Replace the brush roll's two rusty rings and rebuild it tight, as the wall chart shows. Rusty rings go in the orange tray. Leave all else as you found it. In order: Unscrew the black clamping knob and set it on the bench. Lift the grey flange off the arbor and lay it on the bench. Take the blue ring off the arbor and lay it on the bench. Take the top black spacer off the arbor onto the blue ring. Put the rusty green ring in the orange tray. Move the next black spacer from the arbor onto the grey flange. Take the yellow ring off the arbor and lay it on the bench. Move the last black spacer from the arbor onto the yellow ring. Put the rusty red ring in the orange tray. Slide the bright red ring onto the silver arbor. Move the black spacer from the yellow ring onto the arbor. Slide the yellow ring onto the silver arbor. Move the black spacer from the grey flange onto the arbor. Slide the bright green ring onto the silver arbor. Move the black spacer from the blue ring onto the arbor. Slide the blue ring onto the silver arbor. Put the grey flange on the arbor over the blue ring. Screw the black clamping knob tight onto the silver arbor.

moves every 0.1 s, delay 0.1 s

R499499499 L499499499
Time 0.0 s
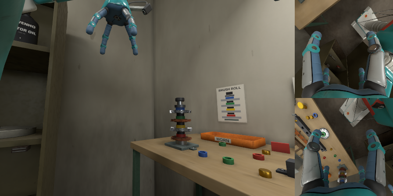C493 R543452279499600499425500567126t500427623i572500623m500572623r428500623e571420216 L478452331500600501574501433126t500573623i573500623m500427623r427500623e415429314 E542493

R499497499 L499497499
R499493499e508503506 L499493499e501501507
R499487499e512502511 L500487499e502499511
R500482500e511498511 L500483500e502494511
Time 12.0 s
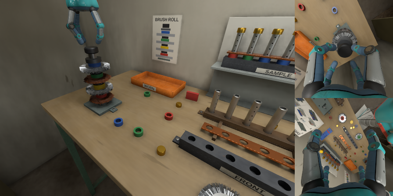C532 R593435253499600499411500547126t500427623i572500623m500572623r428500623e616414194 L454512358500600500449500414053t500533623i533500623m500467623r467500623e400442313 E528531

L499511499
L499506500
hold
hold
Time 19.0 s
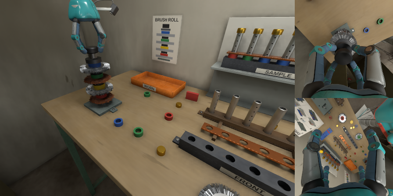C532 R593435253499600499411500547126t500427623i572500623m500572623r428500623e616414193 L454517357500600500588500452052t500533623i533500623m500468623r468500623e401444314 E528531

L500499499500560499500
L501498500501560499500
L500498499501560499500
L499499499501559499500e499502500
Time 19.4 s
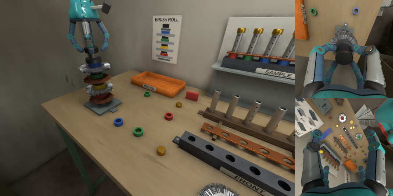C532 R593435253499600499412500547126t500427623i572500623m500572623r428500623e616414194 L455517357500600500518500402052t500533623i533500623m500467623r468500623e400445314 E528531

L499499499500550499500
L500498499500539500500
L500499499500522500500
L500499500500508500500
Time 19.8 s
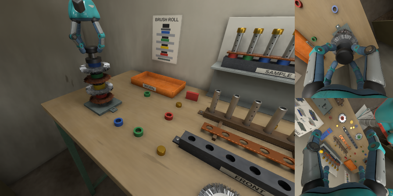C532 R593435253499600499412500547126t500427623i572500623m500572623r428500623e616414194 L454517357500600500448500415052t500533623i533500623m500468623r468500623e399446314 E528531

hold
hold
Lt500496500i496500500m500503500r503500500
L499499499t500495500i495500500m500504500r504500500
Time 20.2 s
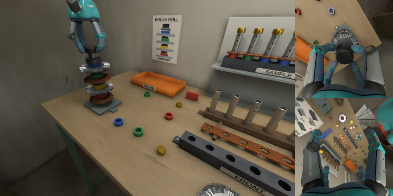C532 R593435253499600499411500547126t500427623i572500623m500572623r428500623e616414194 L454517357500600500442500419052t500533623i533500623m500468623r468500623e400446315 E528531

L499499499500499500500t500495500
Lt500495500i495500500m500504500r504500500
Lt500495500i495500500m500504500r504500500
L500499499500495500500t500495500i495500500m500504500r504500500
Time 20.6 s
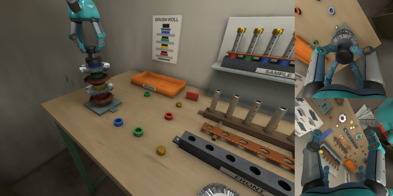C532 R593435253499600499412500547126t500427623i572500623m500572623r428500623e616414194 L454517357500600500442500418043t500528623i528500623m500471623r472500623e399446315 E528531

L500498499500475500500t500501500i495500500m500504500r499500500
L500498500500453500500i501500500m500504500
L500499500500442501500t500495498i494500498m500505498r506500498e502495500
L499499499500440501500t500486495i486500494m500513495r517500494
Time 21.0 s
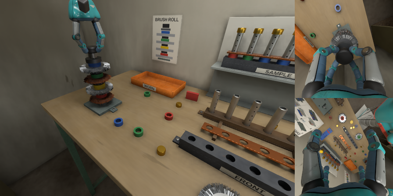C532 R593435253499600499412500547126t500427623i572500623m500572623r428500623e616414194 L454517357500600500474500403040t500527624i525500624m500474623r472500623e399446314 E528531

L499498499500440501500t500480492i477500489m500521490r525500489
L499498499499440501500t500481492i476500488m500523489r526500488
L500498499499440501500e503496500
L500498499500440501500
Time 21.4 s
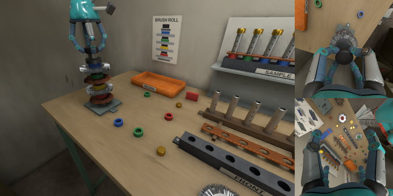C532 R593435253499600499412500547126t500427623i572500623m500572623r428500623e616414193 L454518357500600500558500419036t500525623i523500623m500475622r474500623e400445314 E528531

L500498498500440501500
L500498498500440501500e502495499
L500498498500440501500
L500498498500440501500
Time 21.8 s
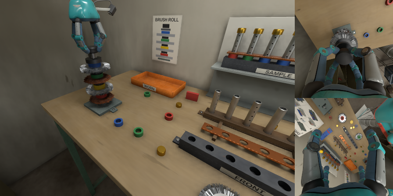C532 R593435253499600499412500547126t500427623i572500623m500572623r428500623e616414193 L454517357500600500600500494036t500524623i523500623m500475622r474500623e401443314 E528531

L501498498499440500500
L501498498499440500500e504494500
R500499499 L501498498500440501500
L502498499500440501500
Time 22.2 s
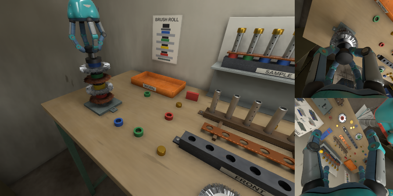C532 R593435253499600499411500547126t500427623i572500623m500572623r428500623e616414193 L454517357500600500568500573036t500524623i523500623m500475622r474500623e402441314 E528531

L502498499499440501500
L502498499499440500500
L502498499500441500500e505493500
L502498500500440501500
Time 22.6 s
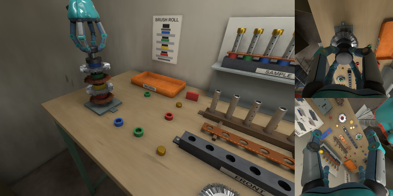C532 R593435254499600499412500547126t500427623i572500623m500572623r428500623e616414194 L454517357500600500487500599036t500524623i523500623m500475623r474500623e402440314 E528531

L502498500499440501500
L502498500500440500500
L501498501500440500500
L501498501500442500500e505493499
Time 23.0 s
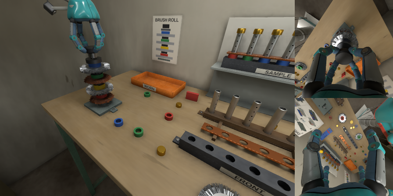C532 R593435254499600499412500547126t500427623i572500623m500572623r428500623e616414194 L454517357500600500415500553036t500524623i523500623m500475622r474500623e404437313 E528531

L501498501500450500500
L501498501500461500500
L500498502500478500500
L500498502500492500500i477501489m499523489r524501489
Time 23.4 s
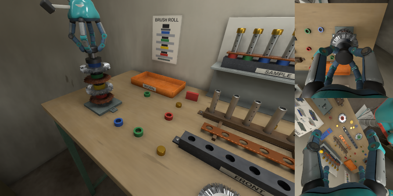C532 R593435254499600499412500547126t500427623i572500623m500572623r428500623e616414194 L454517357500600500401500483035t500524623i523500623m500475622r474500623e405435313 E528531

hold
hold
L500499500500500500500
Li477501489m499523489r524501489
Li477501489m499523489r524501489
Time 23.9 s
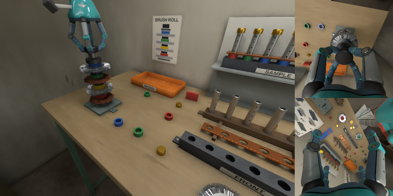C532 R593435254499600499411500547126t500427623i572500623m500572623r428500623e616414194 L454517357499600500403499475035t500524623i523500623m500476622r474500623e406435313 E528531

Li477501489m499523489r524501489
L500499499500500500500i477501489m499523489r524501489
Li477501489m499523489r524501489
Li477501489m499523489r524501489
Li477501489m499523489r524501489
Lt500483492i478501489m499522489r523501489
L500498500t500492497i489501496m499511496r512501496
L500498501500501499500t500501500i500500501m500500501r500500501
Lt500502500i501500500m500498500r499500500
L500498501501501499500t500502500i502500500m500497500r497500500
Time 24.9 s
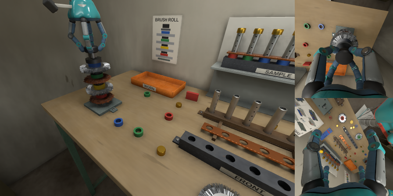C532 R593435254499600499412500547126t500427623i572500623m500572623r428500623e616414194 L454517357499600499403499476037t500526623i524500623m500475623r474500623e406435313 E528531

L500499501501516499500t500503499i503500499m500496499r496500499
L500499500500539499500t500505500i507500499m500494500r494500500
L499499499500554500500t500505500i507500499r496500500
L499499499500559499500i505500500
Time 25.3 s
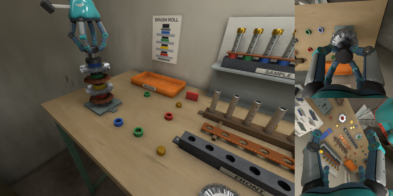C532 R593435254499600499412500547126t500427623i572500623m500572623r428500623e616414194 L455517357500600500400500503045t500530623i528500623m500471623r470500623e405436313 E528531

L500498499500561499500e498504501
L500498499501560499500
L500499499501560499500
L499500499500560499500
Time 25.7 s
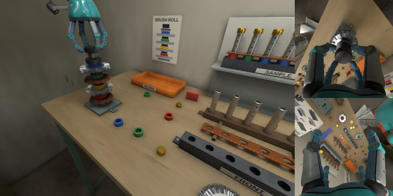C532 R593435254499600499411500547126t500427623i572500623m500572623r428500623e616414194 L455517357500600500439500579052t500533623i533500623m500468623r468500623e403438313 E528531

L499499500500560499500e499504501
L500498499501560499500
L501498499501560499500
L500499499501560499500
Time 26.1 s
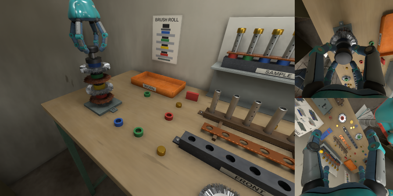C532 R593435254499600499412500547126t500427623i572500623m500572623r428500623e616414193 L454517357500600500522500598052t500533623i533500623m500468623r468500623e402440314 E528531

L499499499501560499500e500502501
L499499499500560500500
L500498499500560500500
L500499499500560499500
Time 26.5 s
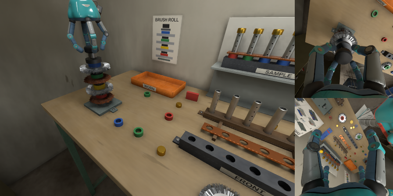C532 R593435254499600499412500547126t500427623i572500623m500572623r428500623e616414194 L454517357500600500590500544052t500533623i533500623m500468623r468500623e402442314 E528531

L499499499500560498500
L499499499501560499500e499502500
L500499499501560499500
L501498499500560499500
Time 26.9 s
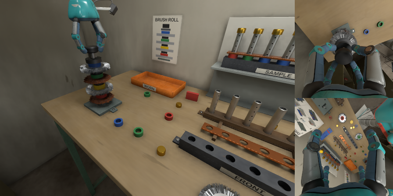C532 R593435254499600499412500547126t500427623i572500623m500572623r428500623e616414194 L454517357500600500591500459052t500533623i533500623m500468623r468500623e401444314 E528531

L499499500500560499500
L499499500501560499500e499501500
L499499499501560499500
L500498499500560499500
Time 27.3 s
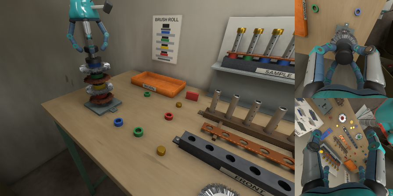C532 R593435254499600499411500547126t500427623i572500623m500572623r428500623e616414193 L454517357500600500526500403052t500533623i533500623m500468623r468500623e400445314 E528531

L500499499500554499500
L500499500500544499500
L500498500500529500500
L500498499e502497500
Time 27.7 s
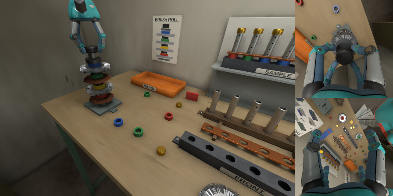C532 R593435254499600499412500547126t500427623i572500623m500572623r428500623e616414193 L454517357500600500451500413052t500533623i533500623m500468623r468500623e399447314 E528531

L500499499501503500500
hold
L499499499t500499500i499500500
Lt500495500i495500500m500504500r504500500
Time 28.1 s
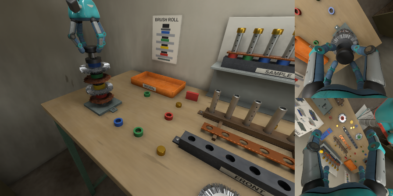C532 R593435254499600499412500547126t500427623i572500623m500572623r428500623e616414194 L455517357500600501441500419052t500533623i533500623m500468623r468500623e399446314 E528531

hold
L500498499500499500500t500495500i495500500m500504500r504500500
Lt500495500i495500500m500504500r504500500
Lt500495500i495500500m500504500r504500500
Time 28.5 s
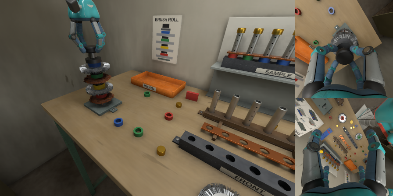C532 R593435254499600499412500547126t500427623i572500623m500572623r428500623e616414194 L454517357500600500442500419044t500528623i529500623m500471623r471500623e399446314 E528531

L499499500500499500500t500499500i495500500m500504500r504500500
L500499500500484500500i495500500m500504500r499500500
L500499500499461500500t500501499i499500500m500505500r499500500
L500499499499445501500t500493498i493500498m500506498r507500498
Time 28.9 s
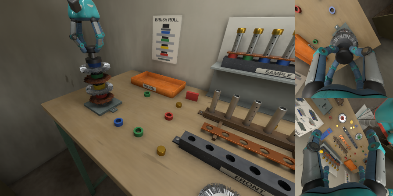C532 R593435254499600499411500547126t500427623i572500623m500572623r428500623e616414194 L454517357500600500449500414039t500527624i525500623m500475623r473500623e399446314 E528531

L499499499500440501500t500486495i485500493m500514494r518500493
L499499499500440501500t500485494i483500492m500516492r520500492e501495499
L499498499500440501500m500517492
L500498499499440501500t500486495i482500492m500518492r520500492
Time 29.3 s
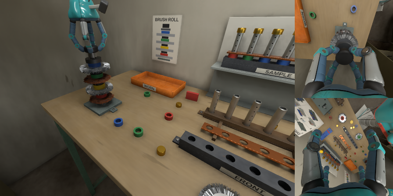C532 R593435254499600499411500547126t500427623i572500623m500572623r428500623e616414194 L454517357500600500530500405036t500525623i523500623m500476623r474500623e400445314 E528531

L500498499500440501500t500485493i480500490m500521490r522500490
L500498498500440501500t500483493i478500489m500523489r525500489e502494499
L500498498500440501500r525500488
L500498498500440500500m499523488
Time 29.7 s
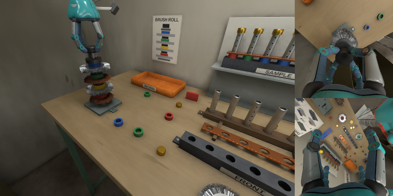C532 R593435254499600499412500547126t500427623i572500623m500572623r428500623e616414193 L454517358499600500593500463035t500525623i523500622m500476623r474500623e401444314 E528531

L501498498500440500500
L501498498499440501500e503496500
L501498498499440501500
L502498498500440501500
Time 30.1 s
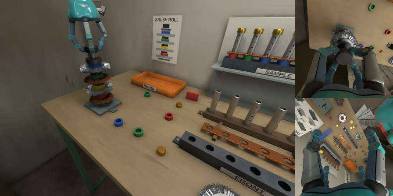C532 R593435254499600499412500547126t500427623i572500623m500572623r428500623e616414193 L454517358500600500588500548035t500525623i523500622m500476622r474500623e401442314 E528531

L502498499500440500500e503494499
L502498499499440500500
L502497499499440501500
L502497500500440501500
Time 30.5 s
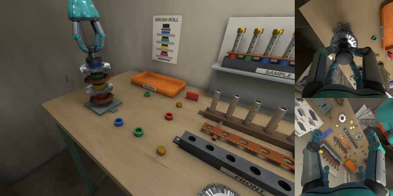C532 R593435254499600499412500547126t500427623i572500623m500572623r428500623e616414194 L454517357500600500518500598035t500525623i523500622m500476622r474500623e402440314 E528531

L502498500500440501500e505493500
L502497500500440500500
L502497501500440500500
L501497501500440500500
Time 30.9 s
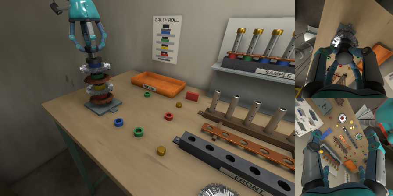C532 R593435254499600499411500547126t500427623i572500623m500572623r428500623e616414194 L454517357500600500436500577035t500525623i523500623m500476622r474500623e403438313 E528531

L501497501500440500500
L501497501500446500500i477500488m499524488e505493499
L501497502500456500500m499523488
L500497502500471500500m499523488
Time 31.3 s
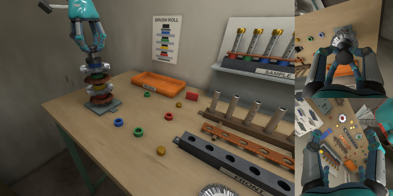C532 R593435254499600499412500547126t500427623i572500623m500572623r428500623e616414194 L454517357500600500400500503035t500525623i523500623m500476622r474500623e404436313 E528531

L500497502500487500500m499523488
Lm499523488
Lm499523488
L500499500500500500500m499523488
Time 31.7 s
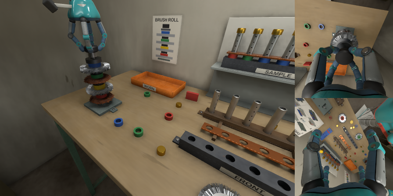C532 R593435254499600499412500547126t500427623i572500623m500572623r428500623e616414194 L454517357499600500403499476035t500525623i523500623m500476622r474500623e406435313 E528531

Lm499523488
Lm499523489
Lm499523489
Lm498523489
L500499500500500500500m498523489
Lm498523489
Lm498523489
Lm498523489
Lt500489496i485500494m499516494r517500494
L500498501500501499500t500497499i496500499m500504499r504500499
L499497501501501498500t500501500i501500500m500499500r499500500
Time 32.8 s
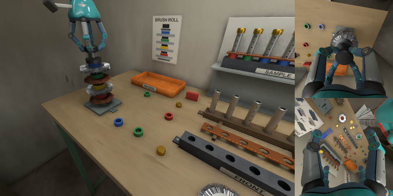C532 R593435254499600499412500547126t500427623i572500623m500572623r428500623e616414194 L454517357499600500403499476035t500525623i523500623m500476622r474500623e406435313 E528531

L499498501t500502500i502500500m500498500r498500500
L500498501500508500500t500503500i503500500m500497500r497500500
L500499500500530500500t500505500i505500500m500495500r495500500
L500499499500550499500t500505500i506500499m500494500
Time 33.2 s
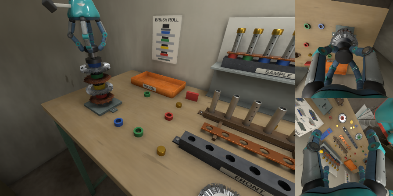C532 R593435254499600499412500547126t500427623i572500623m500572623r428500623e616414194 L454517357500600500402500481041t500528623i527500623m500473623r472500623e405435313 E528531

L499499499500558499500
L499499499501560499500i503500500e498504501
L500499499501560499500r499500500
L500498499500560499500
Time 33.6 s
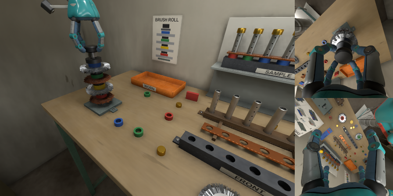C532 R593435254499600499412500547126t500427623i572500623m500572623r428500623e616414194 L454517357500600500418500557051t500532623i532500623m500468623r468500623e404438313 E528531

L499499499500560500500
L499499500501560499500
L500499499501560499500e498503500
L500499499500560499500
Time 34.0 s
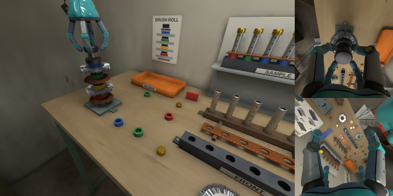C532 R593435254499600499412500547126t500427623i572500623m500572623r428500623e616414193 L454517357500600500492500600052t500533623i533500623m500468623r468500623e402440314 E528531

L501498499500560499500
L500499499501560499500e499503501
L499499499501560499500
L499499499501560499500
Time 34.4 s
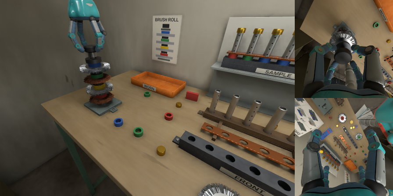C532 R593435254499600499411500547126t500427623i572500623m500572623r428500623e616414194 L455517357500600500572500570052t500533623i533500623m500468623r468500623e401442314 E528531

L500499499500560499500
L500498499500560499500e500503501
L499498500501560499500
L500498499501560499500
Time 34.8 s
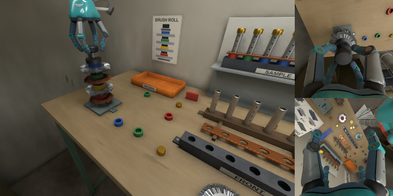C532 R593435254499600499412500547126t500427623i572500623m500572623r428500623e616414193 L454517357500600499599500488052t500533623i533500623m500468623r468500623e401443314 E528531

L500499499500560499500
L500499499500560499500e499502500
L499499500501560499500
L500498499501560499500
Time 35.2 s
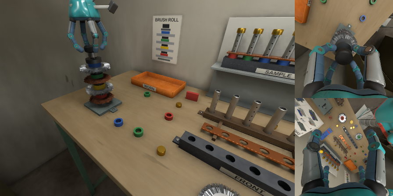C532 R593435254499600499412500547126t500427623i572500623m500572623r428500623e616414194 L454517357500600500554500416052t500533623i533500623m500468623r468500623e400445314 E528531

L499499499500560499500e499502500
L500499499500557499500
L500499500501548499500
L500499499501536500500
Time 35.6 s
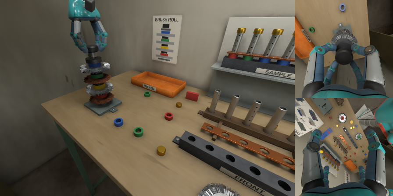C532 R593435254499600499412500547126t500427623i572500623m500572623r428500623e616414194 L454517357500600500471500404052t500533623i533500623m500468623r468500623e399446314 E528531

L499499499500519500500
hold
hold
Lt500498500i498500500m500501500r501500500
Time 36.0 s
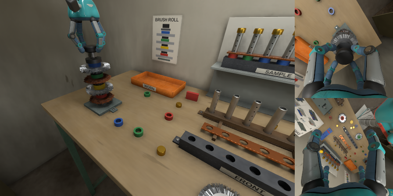C532 R593435254499600499412500547126t500427623i572500623m500572623r428500623e616414194 L454517357500600500441500419052t500533623i533500623m500468623r468500623e399447314 E528531

L500498499t500495500i495500500m500505500r505500500
Lt500495500i495500500
Lt500495500i495500500m500505500r505500500
L500499499500499500500t500495500i495500500m500505500r505500500
L500499500500495500500t500495500i495500500m500505500r505500500
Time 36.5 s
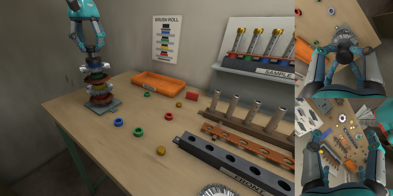C532 R593435254499600499412500547126t500427623i572500623m500572623r428500623e616414194 L454517357500600500441500419041t500527623i528500623m500472623r472500623e399447314 E528531

L500499500500475500500t500500499i495500500m500505500r499500500
L500498499500453501500t500500499i495500500m500505500r499500500e501495499
L500498499500443501500t500491497i491500497m500508497r510500497
L499498499500441501500t500486495i485500493m500516493r519500493
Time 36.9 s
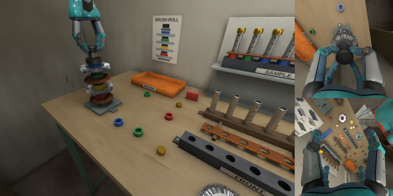C532 R593435254499600499411500547126t500427623i572500623m500572623r428500623e616414194 L455517357500600500484500401039t500527623i524500624m500475624r471500624e399446314 E528531

L499498499500440501500t500485494i484500492m500518491r522500491
L499498499500439501500t500487495r520500492e502494499
L499498499500440500500t500485494i482500491m500520490r522500490
L499497499500440500500t500484493i480500490m499523489r524500489
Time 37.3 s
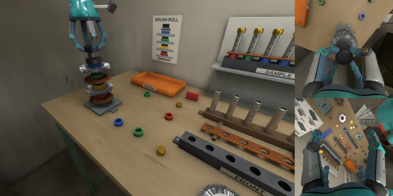C532 R593435254499600499412500547126t500427623i572500623m500572623r428500623e616414193 L454517357499600500566500425036t500525623i523500623m500475623r474500623e400445314 E528531

L500497498499440501500t500482492i478500488m499525487r526500487
L500497498499439501500m499525487
L500497498500440501500m499525487e502494499
L500497498500440501500i478500489m499525487
